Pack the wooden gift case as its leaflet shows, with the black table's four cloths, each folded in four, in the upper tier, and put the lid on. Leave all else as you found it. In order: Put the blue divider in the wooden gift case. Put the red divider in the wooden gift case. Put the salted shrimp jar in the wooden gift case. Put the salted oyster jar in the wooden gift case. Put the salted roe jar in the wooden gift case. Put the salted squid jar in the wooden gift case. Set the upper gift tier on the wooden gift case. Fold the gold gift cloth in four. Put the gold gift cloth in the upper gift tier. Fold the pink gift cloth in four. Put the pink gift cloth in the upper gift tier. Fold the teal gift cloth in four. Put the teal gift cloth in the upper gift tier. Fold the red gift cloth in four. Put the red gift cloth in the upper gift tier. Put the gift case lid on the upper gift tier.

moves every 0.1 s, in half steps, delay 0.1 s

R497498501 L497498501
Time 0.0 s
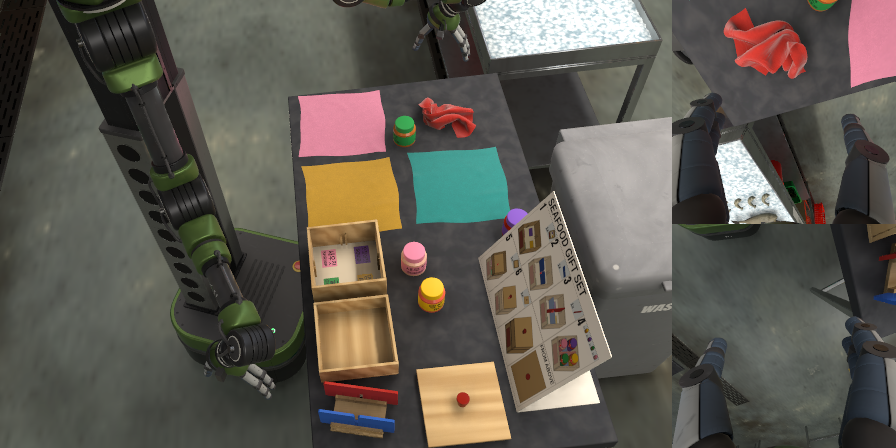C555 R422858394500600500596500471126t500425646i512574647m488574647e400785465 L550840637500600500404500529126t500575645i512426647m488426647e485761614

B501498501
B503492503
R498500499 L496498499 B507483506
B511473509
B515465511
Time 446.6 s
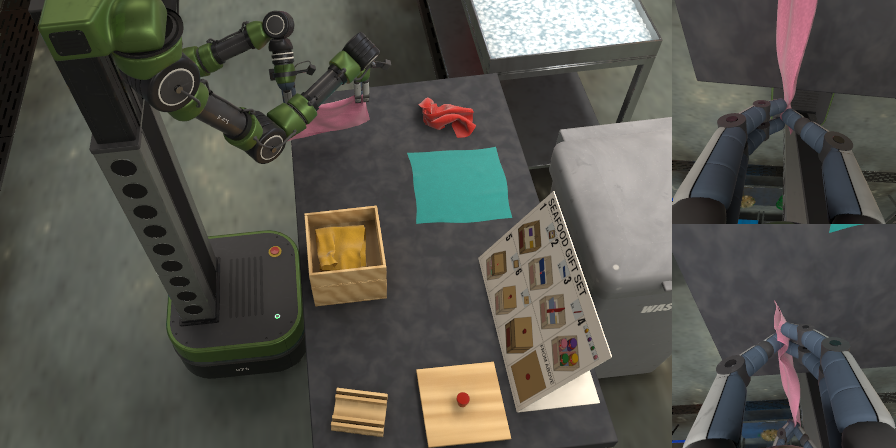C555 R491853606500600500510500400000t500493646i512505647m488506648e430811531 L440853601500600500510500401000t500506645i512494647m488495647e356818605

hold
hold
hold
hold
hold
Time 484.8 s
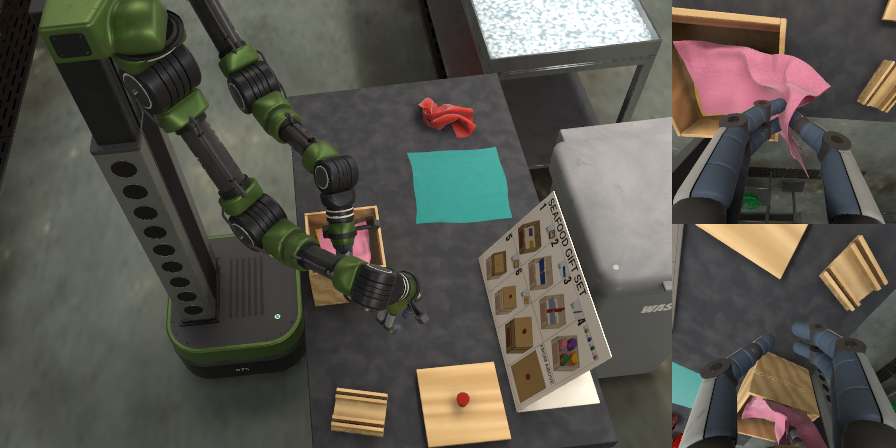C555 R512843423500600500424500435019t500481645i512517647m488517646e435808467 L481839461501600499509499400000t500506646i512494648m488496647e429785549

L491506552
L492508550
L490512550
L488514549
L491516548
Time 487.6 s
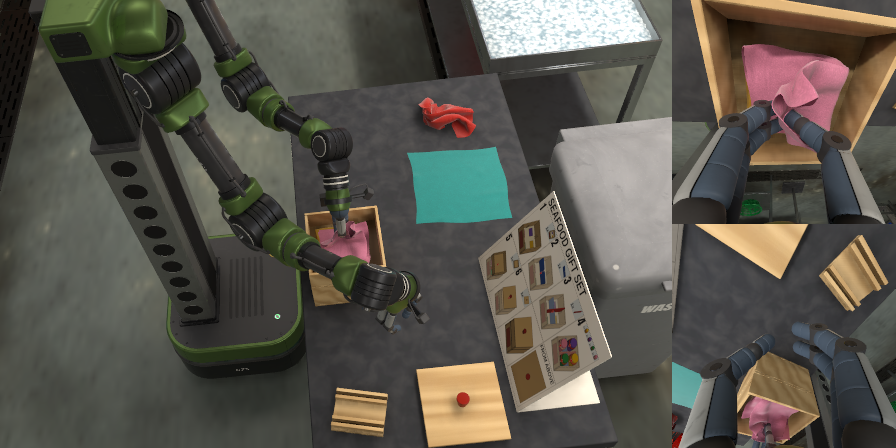C555 R512843423500600500424500435019t500481645i512517647m488517646e435808467 L478852489502600490510490401000t500506646i512494648m488496647e418810575

L495520513494500500500
L496514511496500500500
hold
L499502504498500499500
L497500501
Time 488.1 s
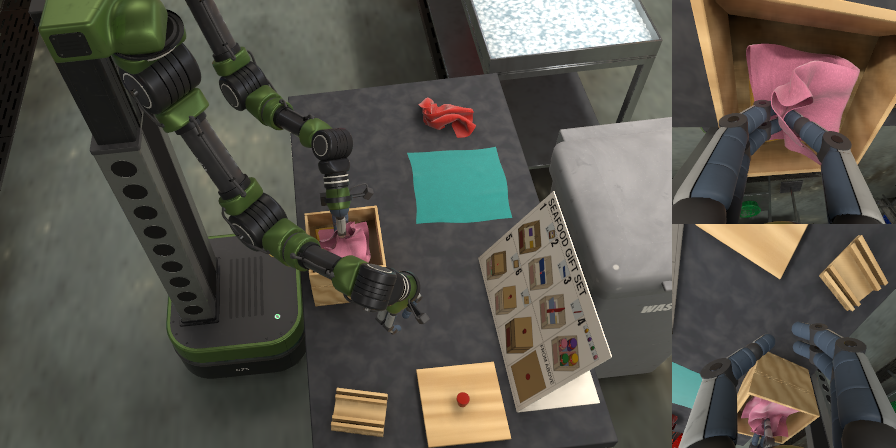C555 R512843423500600500424500435019t500481645i512517647m488517646e435808466 L478856491501599486510486401000t500506646i512494648m488496647e416812578

hold
hold
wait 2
Lt500503499i500497500m500496500
hold
Li500496500
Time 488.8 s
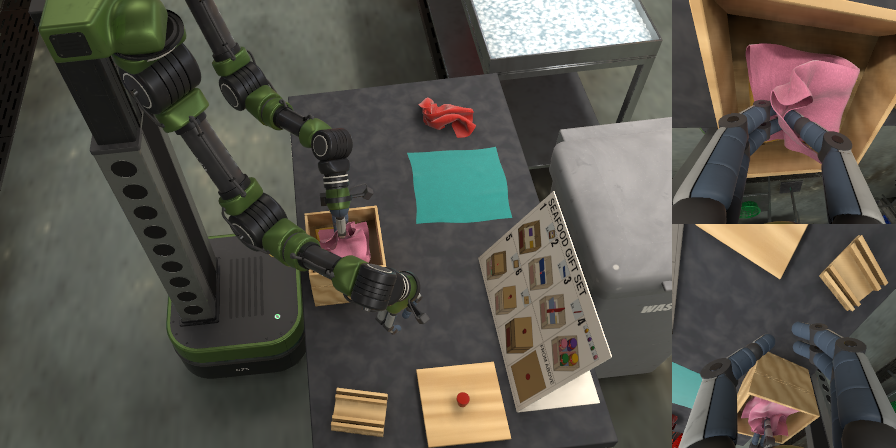C555 R512843423500600500424500435019t500481645i512517647m488517646e435808466 L478856491502599486510486402000t500507646i512494648m488494647e415812579

Lm500496500
Li500496500
Lm500496499
Li500496499
Lm500496499
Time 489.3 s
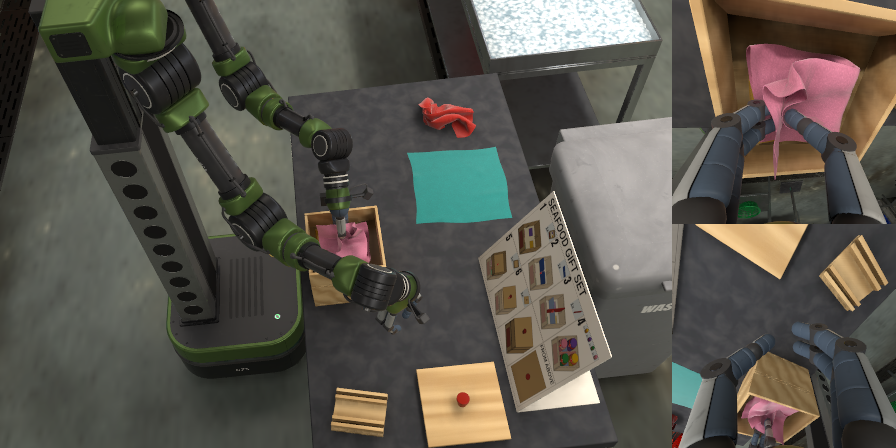C555 R512843423500600500424500435019t500481645i512517647m488517646e435808466 L478856491502599486510486402003t500509645i512489648m488490647e415812579

Li500496499
Lm500496499
Li500496499m500495500
Li500496499m500495500
Li500496500m500494501
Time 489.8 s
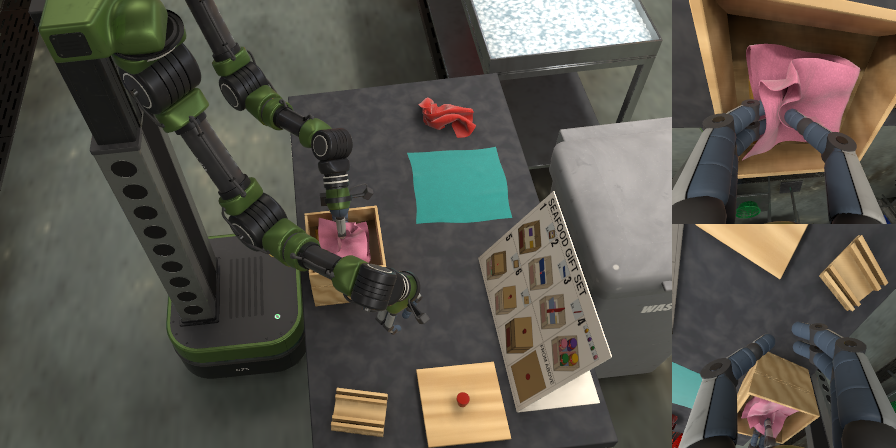C555 R512843423500600500424500435019t500481645i512517647m488517646e435808466 L478856491502599486510486402008t500509645i512484646m488484646e415812579

Li500494501m500494501
hold
hold
hold
hold
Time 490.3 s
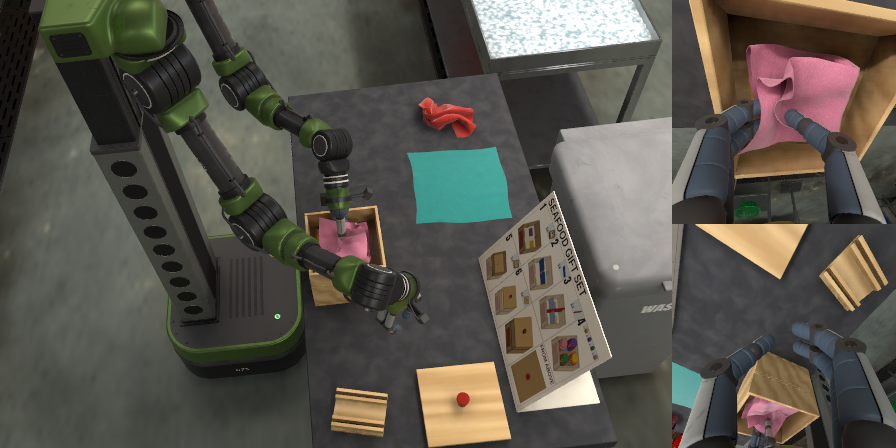C555 R512843423500600500424500435019t500481645i512517647m488517646e435808466 L478856491502599486510486402014t500509645i512478647m488477647e415812579

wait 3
L497498501506500500500
L498498499515500501500
L499496497525500503500
L500496496535500504500
L500494496540500506500
L498494495543500505500
